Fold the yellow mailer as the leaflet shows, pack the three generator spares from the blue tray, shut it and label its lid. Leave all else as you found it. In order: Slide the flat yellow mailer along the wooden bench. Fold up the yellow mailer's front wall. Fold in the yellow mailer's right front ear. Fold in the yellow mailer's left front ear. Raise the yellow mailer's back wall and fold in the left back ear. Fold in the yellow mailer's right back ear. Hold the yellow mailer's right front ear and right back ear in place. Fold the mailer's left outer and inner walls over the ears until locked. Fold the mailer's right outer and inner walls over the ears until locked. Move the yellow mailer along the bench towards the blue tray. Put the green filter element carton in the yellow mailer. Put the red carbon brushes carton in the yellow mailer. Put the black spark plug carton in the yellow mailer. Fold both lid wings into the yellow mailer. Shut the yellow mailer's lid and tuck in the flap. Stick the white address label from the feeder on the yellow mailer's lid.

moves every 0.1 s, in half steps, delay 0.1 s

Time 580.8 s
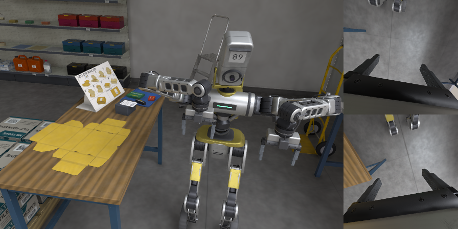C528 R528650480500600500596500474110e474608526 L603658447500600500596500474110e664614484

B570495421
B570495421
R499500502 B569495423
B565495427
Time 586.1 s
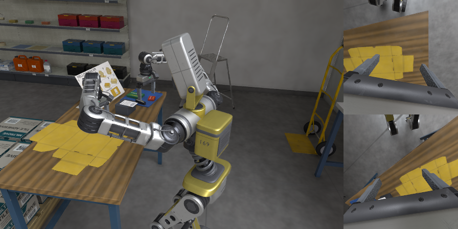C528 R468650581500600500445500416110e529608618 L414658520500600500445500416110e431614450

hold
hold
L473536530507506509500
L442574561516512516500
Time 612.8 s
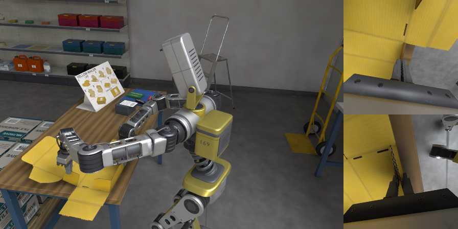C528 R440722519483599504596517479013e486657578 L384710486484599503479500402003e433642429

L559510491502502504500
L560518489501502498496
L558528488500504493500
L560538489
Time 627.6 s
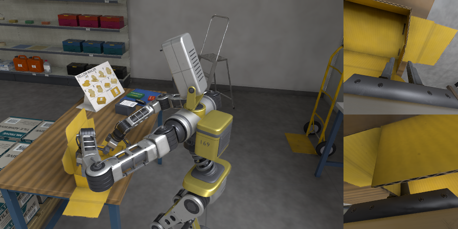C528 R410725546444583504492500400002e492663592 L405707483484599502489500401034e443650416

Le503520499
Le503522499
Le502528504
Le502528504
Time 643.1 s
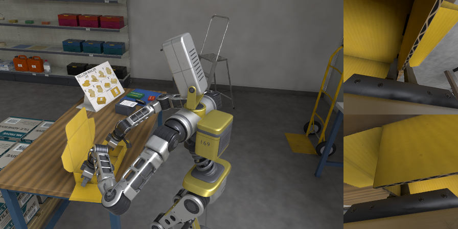C528 R410724546444583503492498400002e493664592 L400723483457590501491497400023e454680417

L498484499504498498500
L504456500501500491500
L510432499501500482524
L514422492504500477500
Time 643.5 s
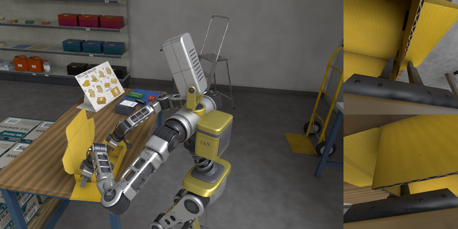C528 R410725546443582504492500400002e492664592 L400719482460592503491499400036e453677416

L513428482507500476500
L508450467512502479500
L504474458517502482500e534472459
L500486453523502486500e547508468
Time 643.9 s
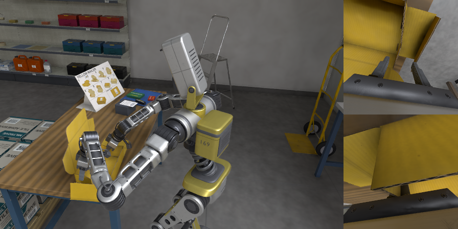C528 R410725546443582504492500400002e492664592 L403705479473596507491505401060e452669413

L499486443528502484500e555546482
Re499502497 L501484433532502482500
L499488451522502487500
L498496480508500495500
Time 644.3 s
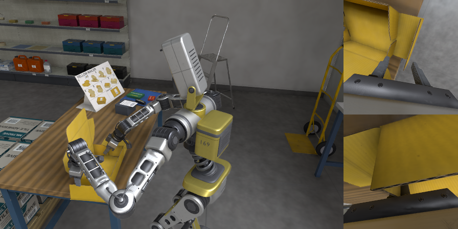C528 R410725546443582504493500400002e492663592 L404701468485596525491524403060e463676409

hold
hold
hold
hold
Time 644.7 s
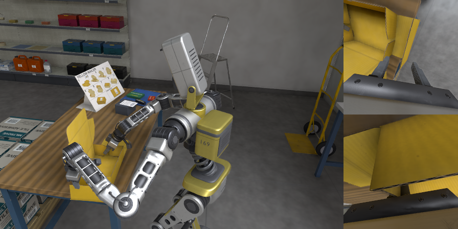C528 R410725546443582504493500400002e492663592 L404700464488594532491531405060e465677409

hold
L499500502
hold
L497500501
hold
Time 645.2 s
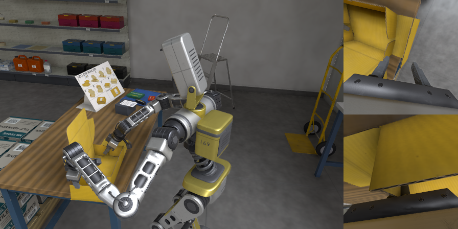C528 R410725546443582504493500400002e492663592 L404700464488594532492531405060e464677409

L497502501
L499508502510500499540
L504520505530500497540
L509530505545498494526
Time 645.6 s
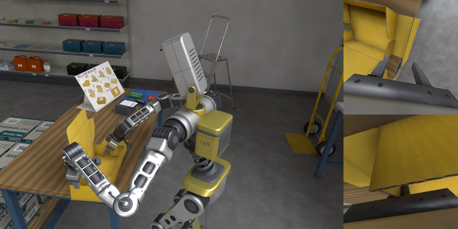C528 R410725546443582504493500400002e492663592 L404700464488593534491533406078e465678409

L509534505550498495500
L508542507547498495500
L504556509544500496500
L503568511540500496500
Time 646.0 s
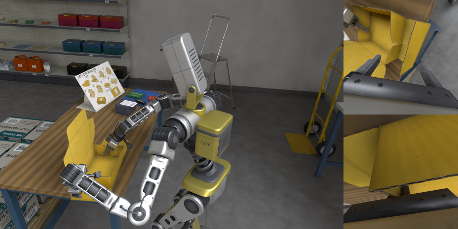C528 R410725546443582504493500400002e492663592 L406707465490577563494563423104e476693414

L500574512535500496500
L500564519527500498500
L501538533
L501504538503500499500
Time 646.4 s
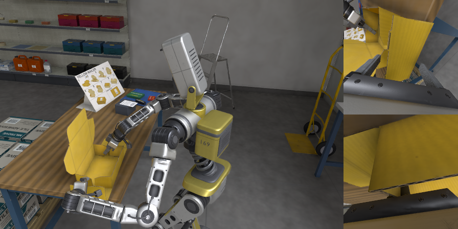C528 R410725546443582504493500400002e492663592 L407721468492558581495581442104e482702422

L501474526
L498460515500498500500
L497454517
L496454526501496503500
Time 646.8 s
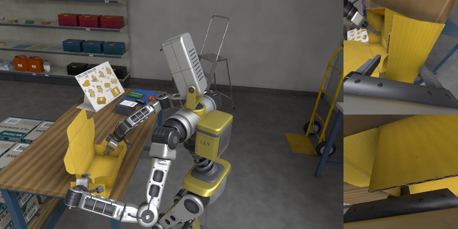C528 R410725546443582504493500400002e492663593 L407718473492557582495582443104e482703423

L496458535501494505500
L496466542501494505500
L496474549502494504500
L498486543502494504500
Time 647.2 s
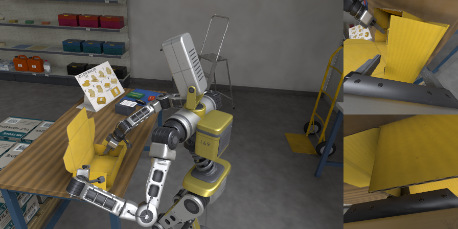C528 R410725547442582503493499400002e493663593 L407709479487557581495581442105e480702423

L497496524503496502500
L497500510503498499460
L497502505503500499460
L498502503502500501460
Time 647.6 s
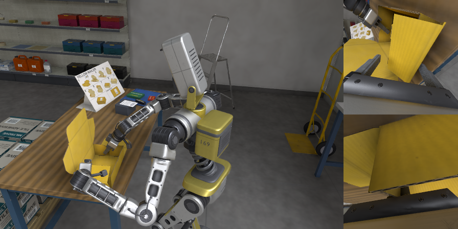C528 R410725547443582504492500400002e492663592 L406707484483556581496581442099e480703424

L497500501502500501484
hold
hold
hold
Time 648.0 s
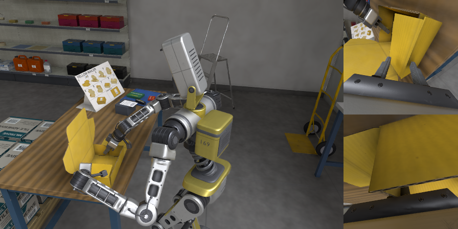C528 R410725547443582504492500400002e492663592 L406707484483556581495582443052e480704425

hold
L492506514478496506500
L483512525452490513500
L480516525439488520500
L481518516437490520500
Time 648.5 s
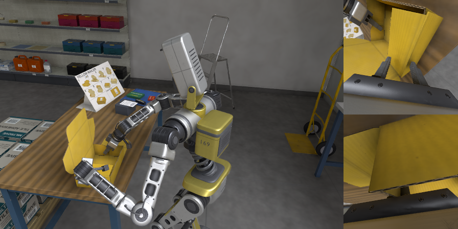C528 R410725547443582505492500400002e492663592 L404709487476571566493567426052e477701423

L484520511437492520500e431460494
L486522508435494519500e427464510
L488524504439496517500
L489524498448498513500
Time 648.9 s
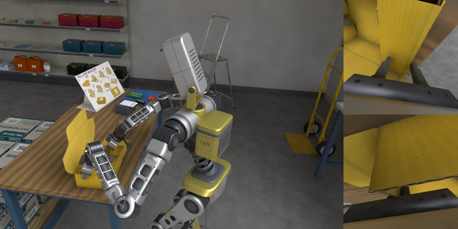C528 R410725547443582505492500400002e492663592 L402712490462589525492524403052e463693421

L493532489464500506500
L496540484478500501500
L495548481
L497550482
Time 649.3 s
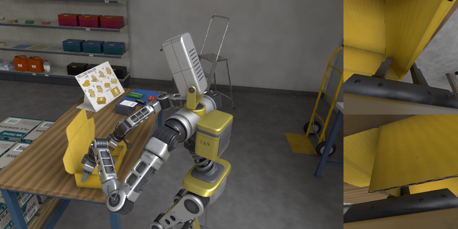C528 R410725547443582505492500400002e492663592 L400718487457590504492500400052e456690425

L498542487
L501530494498500499497
R501520503 L500516496
R500520507 L499508490496500500487
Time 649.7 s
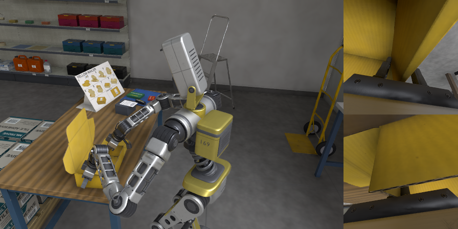C528 R410725547443582505492500400002e492663592 L400725485457590503492500400049e459691423

R501520510 L498504485494500499500
R501520517 L494504475493500500472
R502520520 L492504474493498500500
R502520527 L490506473
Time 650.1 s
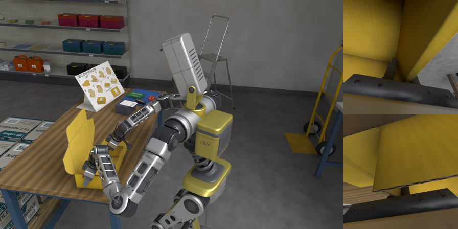C528 R410725546443582503493499400002e492663592 L401724485458591506490502400023e459690422

R502520527
hold
hold
R502520524
R501520517 L493508489489500503500
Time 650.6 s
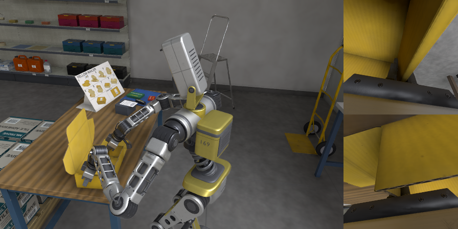C528 R410725546443582503493499400002e492663592 L401724484459591506491503400016e460690421

R501520510 L495506497493500503504
R500520507 L494506499
hold
hold
hold
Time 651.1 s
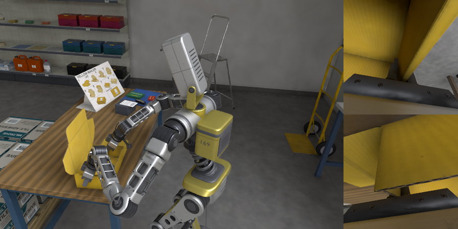C528 R410725546443582504493500400002e492663592 L401724485459591506491503400016e460690421

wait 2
R500520512 L496504495493500503510
R501520514 L496504491493500503504
R501520517 L497502486493500503500
R501520522 L496502479492500502500
